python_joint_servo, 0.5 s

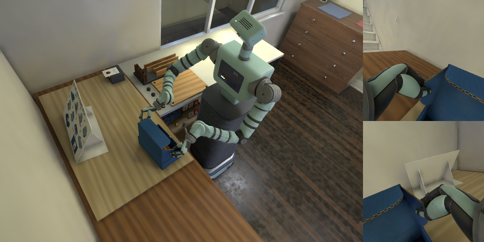R joints 37 34 -43 98 13 -71 152, 603 -132 991, 64 56 -53, 66 -75 0, 0, tips 14 33 104, 19 45 106, 3 43 104. L joints 24 10 -23 100 -4 -78 138, 581 130 990, 74 -42 -53, -50 -87 0, 0, tips 13 -32 105, 17 -43 106, 4 -43 104. Torso joints 332. Base. Camera 962 585 2050, -42 -45 -79, -80 59 9
right.servo_j([0.653, 0.590, -0.751, 1.702, 0.227, -1.232, 2.655])
right.gripper.move(0.000)
right.move_thumb(0.014, 0.033, 0.104)
right.move_index(0.019, 0.045, 0.106)
right.move_middle(0.003, 0.043, 0.104)
left.servo_j([0.420, 0.178, -0.409, 1.751, -0.069, -1.366, 2.408])
left.gripper.move(0.000)
left.move_thumb(0.013, -0.032, 0.105)
left.move_index(0.017, -0.043, 0.106)
left.move_middle(0.004, -0.043, 0.104)
torso.move(0.332)
base.move(0.000, 0.000, 0.000)

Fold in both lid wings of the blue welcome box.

right.servo_j([0.528, 0.282, -0.598, 1.681, -0.007, -1.457, 2.664])
right.move_thumb(0.015, 0.046, 0.099)
right.move_index(0.017, 0.036, 0.101)
right.move_middle(0.004, 0.040, 0.103)
left.servo_j([0.415, -0.008, -0.433, 1.663, -0.310, -1.528, 2.597])
left.move_thumb(0.014, -0.048, 0.099)
left.move_index(0.017, -0.034, 0.102)
left.move_middle(0.004, -0.042, 0.104)
